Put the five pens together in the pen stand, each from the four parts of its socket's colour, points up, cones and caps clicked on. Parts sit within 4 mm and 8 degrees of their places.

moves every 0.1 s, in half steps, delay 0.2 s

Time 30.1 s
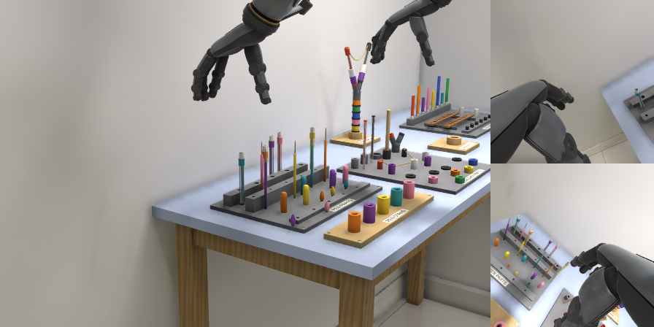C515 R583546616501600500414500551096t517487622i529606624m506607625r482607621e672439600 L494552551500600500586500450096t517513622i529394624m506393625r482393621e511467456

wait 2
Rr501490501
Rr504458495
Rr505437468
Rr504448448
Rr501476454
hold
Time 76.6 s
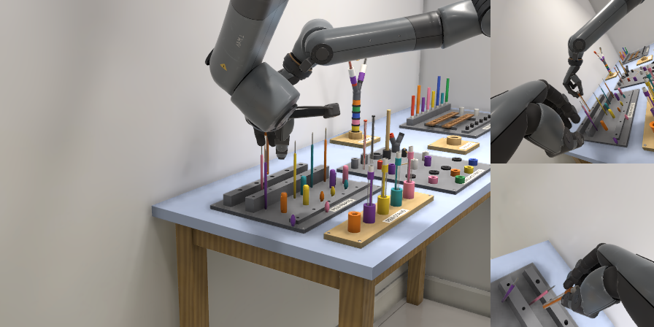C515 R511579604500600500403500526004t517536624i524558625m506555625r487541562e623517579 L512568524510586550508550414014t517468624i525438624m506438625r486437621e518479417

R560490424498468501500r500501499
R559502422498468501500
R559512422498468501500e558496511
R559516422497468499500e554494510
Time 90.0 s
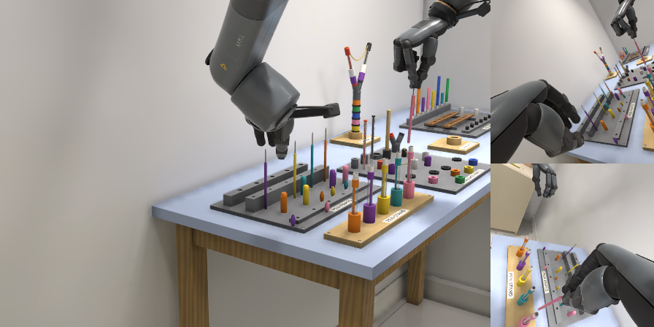C515 R586556600496600497402495479000t516538624i524549624m506544572r487540564e693483584 L512568524510586550508550414014t517468624i525438624m506438625r486437621e518479417

R499504496506500494500
R499504496506500494500
hold
hold
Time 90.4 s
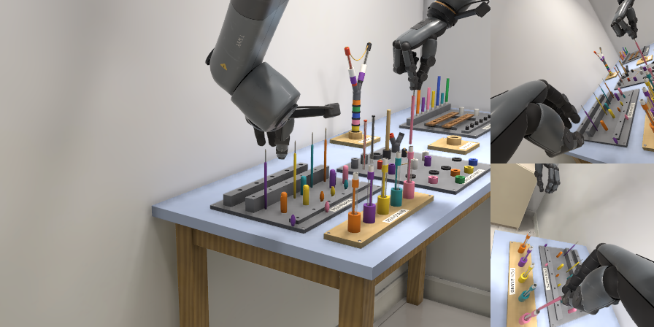C515 R586557600500600501402500479000t516538624i524549624m506544572r487540564e692484585 L512568524510586550508550414014t517468624i525438624m506438625r486437621e518479417

hold
R502502499
R502506499499500498500
R500510500
R500510500
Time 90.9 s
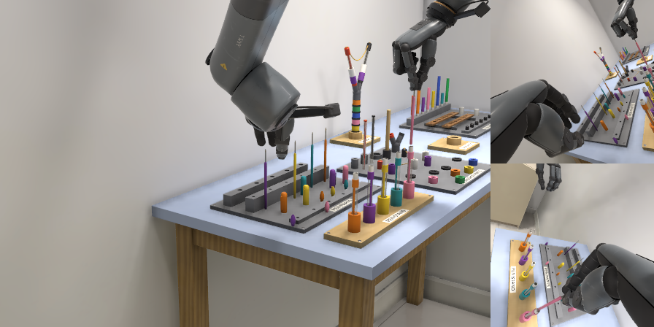C515 R586557600501600501402501479000t516538624i524549624m506544572r487540564e692484585 L512568523510586550508550414014t517468624i525438624m506438625r486437621e518479417

R500510500
R500510500
R500506500
R500502500
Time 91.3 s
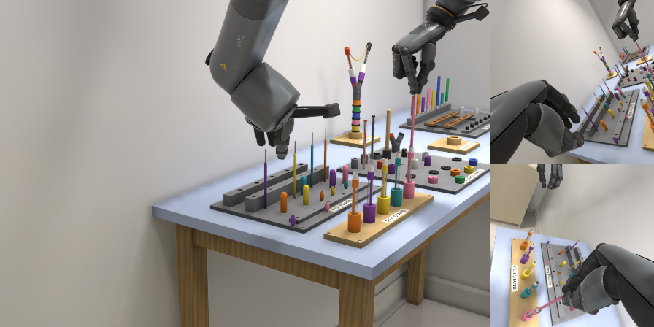C515 R586560600501600501402502479000t516538624i524549624m506544572r487540564e691485585 L512568524510586550508550414014t517468624i525438624m506438625r486437621e518479417

hold
hold
R502516499
R502534499
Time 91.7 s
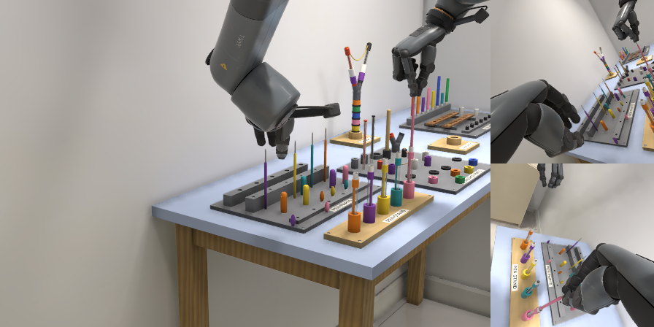C515 R586560600501600501402502479000t516538624i524549624m506544572r487540564e691485585 L512568524510586550508550414014t517468624i525438624m506438625r486437621e518479417

R502544499
R500546500
R500548500
R500548500
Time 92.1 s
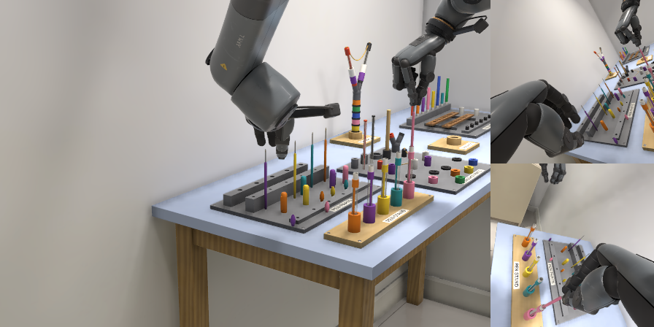C515 R587568600502600501402502479000t516538624i524549624m506544572r487540564e689489584 L512568524510586550508550414014t517468624i525438624m506438625r486437621e518479417

R502548499503500501500
R502550499
R500550500
R500544500
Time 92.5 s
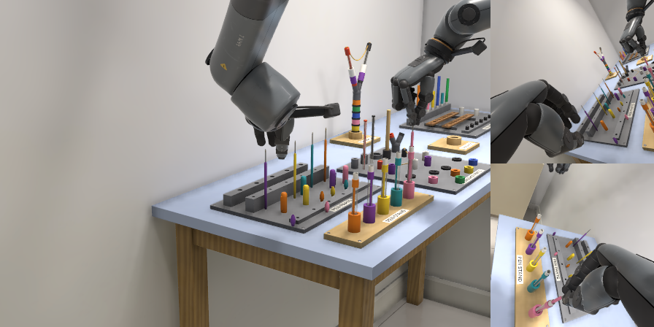C515 R587579599501600501402501479000t516538624i524549624m506544572r487540564e687495582 L512568524510586550508550414014t517468624i525438624m506438625r486437621e518479417

R500526500
R500508500
hold
R502500499
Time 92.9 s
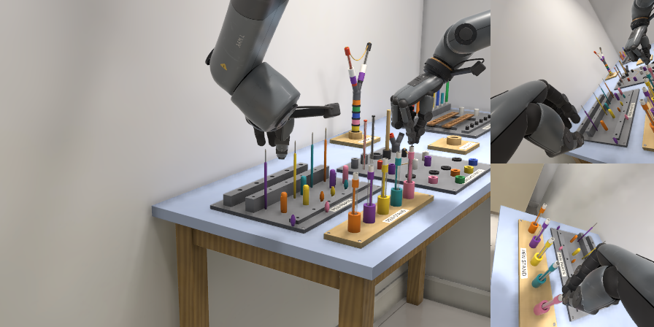C515 R587586600501600501402501479000t516538624i524549624m506544572r487540564e685498582 L512568524510586550508550414014t517468624i525438624m506438625r486437621e518479417

Rt501505499m500500499
R500502500t500502500i500499500m500500499
Rt500499500i500501500m500500501
Ri500502501m500500501
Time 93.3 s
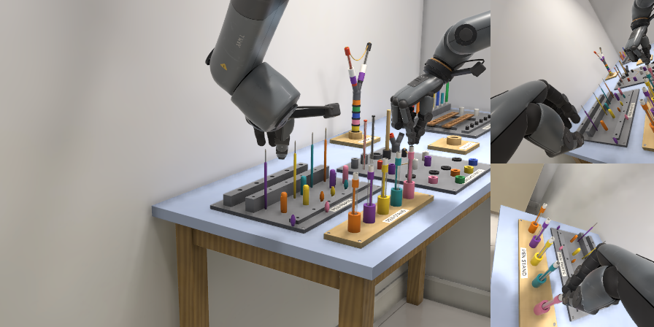C515 R587586600501600502402501479000t516538624i524549624m506544571r487540564e685498582 L512568523510586550508550414014t517468624i525438624m506438625r486437621e518479417

R500500500t501498500i500502501
Rt501498500i501504501
Rt501495499i501508500r500500501
Rt501493499i501511500m500500502r500500502
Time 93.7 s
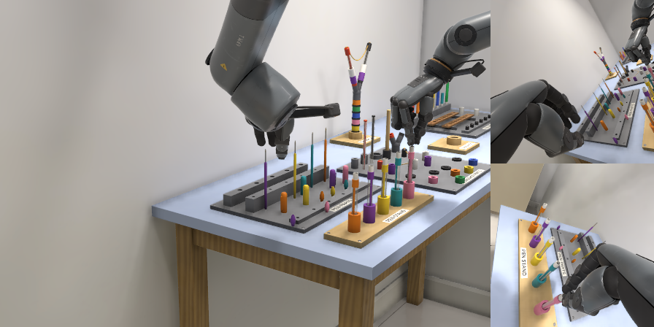C515 R587586599501600502402501479000t516535625i524551625m506544572r487540564e685498582 L512568523510586550508550414014t517468624i525438624m506438625r486437621e518479417

Rt501496499i501509500
Rt500499500m500500502r500500502
R500498500i500501500
R500484500t500501500m500500501
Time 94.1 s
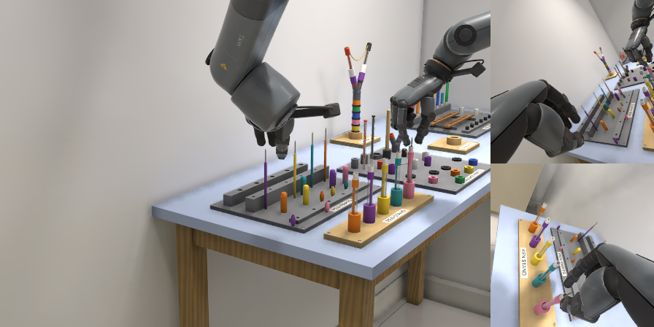C515 R587586600501600502402501479006t517530624i525562625m506544574r487540566e685498582 L512568524510586550508550414014t517468624i525438624m506438625r486437621e518479417

R500466500
R491464505500502500500
R474472510498504501500
R452482521498508501500
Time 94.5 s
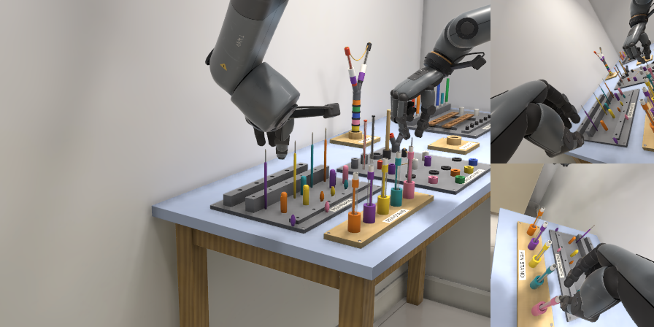C515 R586581600501600502402501480005t517531624i525562625m506544575r487540566e686496582 L512568524510586550508550414014t517468624i525438624m506438625r486437621e518479417

R432490530500512500500
R417498535500512500500
R410502539500514500500
R410504539500514500500
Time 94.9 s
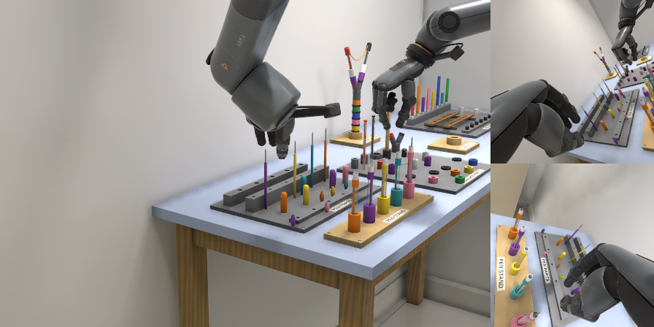C515 R572578606501600501401501487005t517531624i525562625m506544575r487540566e676502585 L512568524510586550508550414014t517468624i525438624m506438625r486437621e518479417

R410504539500514500500
R410504539501514502500
R413506536501514502500
R424508532501512502500
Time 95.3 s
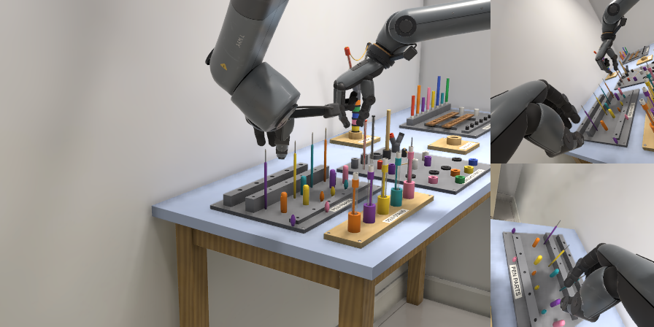C515 R552580615501600500400501498005t517531624i525562625m506544575r487540566e657510588 L512568523510586550508550414014t517468624i525438624m506438625r486437621e518479417

R437506526501510502500
R454506519501508502500
R469506514503506501500
R485504507
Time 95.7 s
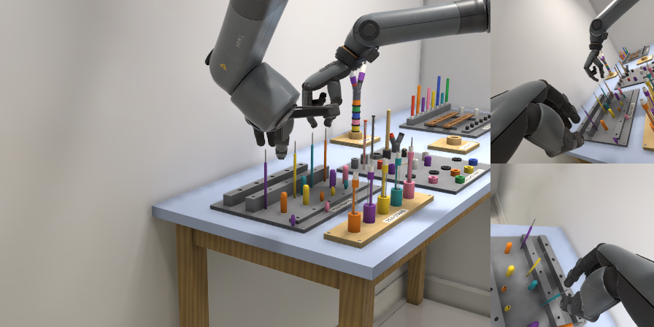C515 R538581621501600499400501506005t517531624i525562625m506544575r487540566e642512588 L512568524510586550508550414014t517468624i525438624m506438625r486437621e518479417

hold
R502500499500500500500
hold
R501500502
hold
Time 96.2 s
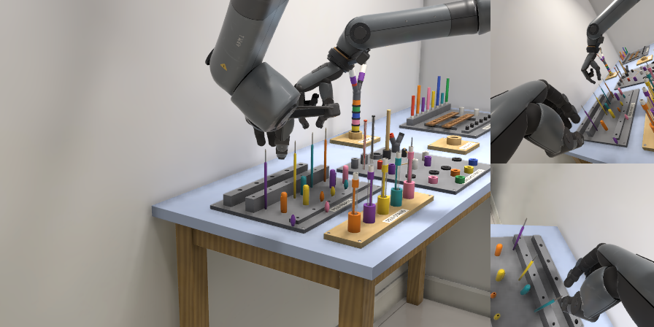C515 R536582622500600500400500507005t517531624i525562625m506544575r487540566e640513588 L512568524510586550508550414014t517468624i525438624m506438625r486437621e518479417

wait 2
R500512500
R500524500
R500530500
R500526500
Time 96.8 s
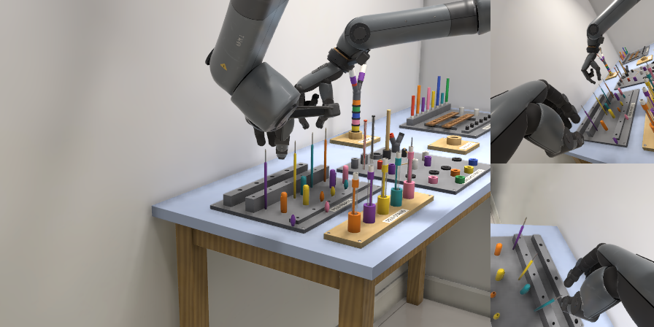C515 R536584622501600500400501507005t517531624i525562625m506544575r487540566e639513588 L512568524510586550508550414014t517468624i525438624m506438625r486437621e518479417

R502516499
hold
hold
hold
